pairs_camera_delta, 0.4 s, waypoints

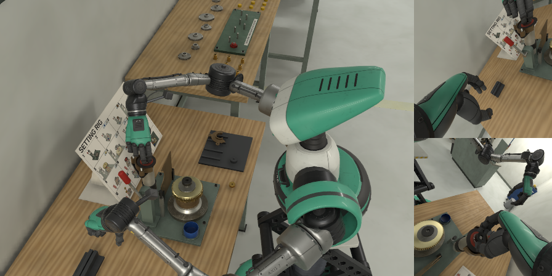R -196 56 1441, -1 74 67, 14 67 -73, 22, tips 16 27 125, 23 64 126, 7 65 126, -10 40 66, -21 39 59. L -257 263 1209, -1 74 67, 71 47 -52, 45, tips 15 -17 124, 23 -77 125, 6 -77 125, -10 -40 66, -21 -39 60. Base. Camera 1321, 1 -74 -67

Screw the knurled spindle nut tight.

R: position x=+1 y=+0 z=+2 rotation rx=-0.4 ry=+36.9 rz=+33.4 grip=-17 thumb thumb_x=+0 thumb_y=+13 thumb_z=-4 index index_x=+0 index_y=-6 index_z=-1 middle middle_x=-1 middle_y=-6 middle_z=-2 ring ring_x=+0 ring_y=+0 ring_z=-5 little little_x=+1 little_y=+0 little_z=-4 | L: position x=+1 y=-1 z=+1 grip=-1 thumb thumb_x=+0 thumb_y=+0 thumb_z=+0 index index_x=+0 index_y=+0 index_z=+0 middle middle_x=+0 middle_y=+0 middle_z=+0 ring ring_x=+0 ring_y=+0 ring_z=+0 little little_x=+0 little_y=+0 little_z=+0 | base forward=+0 left=+0 turn_left=+0.0
